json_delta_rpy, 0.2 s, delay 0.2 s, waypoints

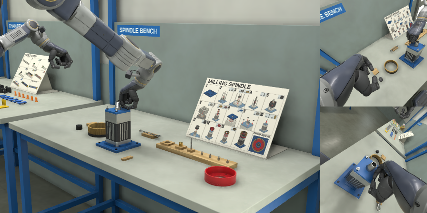R 544 -29 1009, -1 0 -100, -9 100 0, 0, tips 18 35 105, 19 56 107, 6 44 72, -10 40 64, -21 39 57. L 463 353 1152, -8 -33 -94, -97 25 -1, 8, tips 18 -30 106, 18 -64 108, 6 -43 74, -10 -40 66, -21 -39 59. Base. Camera -478 -1222 1382, 70 68 -22, 70 -71 1

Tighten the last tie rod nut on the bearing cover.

{"right": {"position": {"x": -0.2, "y": -2.3, "z": 0.5}, "rotation": {"roll": -0.2, "pitch": -0.4, "yaw": -26.5}, "thumb": {"thumb_x": 0.2, "thumb_y": 2.3, "thumb_z": -1.0}, "index": {"index_x": 0.2, "index_y": -4.9, "index_z": -1.9}, "middle": {"middle_x": 0.1, "middle_y": 0.1, "middle_z": -4.8}, "ring": {"ring_x": 0.0, "ring_y": 0.1, "ring_z": -4.7}, "little": {"little_x": 0.1, "little_y": 1.0, "little_z": -3.6}}, "left": {"position": {"x": 0.3, "y": -0.2, "z": -0.1}, "rotation": {"roll": -0.1, "pitch": 0.0, "yaw": -0.4}, "grip": 0.08, "thumb": {"thumb_x": 0.1, "thumb_y": -0.3, "thumb_z": 0.4}, "index": {"index_x": -0.5, "index_y": -0.1, "index_z": -0.1}, "middle": {"middle_x": -0.1, "middle_y": -0.5, "middle_z": -0.1}, "ring": {"ring_x": -0.3, "ring_y": -0.4, "ring_z": -0.7}, "little": {"little_x": -0.1, "little_y": 0.2, "little_z": 0.1}}, "base": {"forward": 0.0, "left": 0.1, "turn_left": 0.0}}
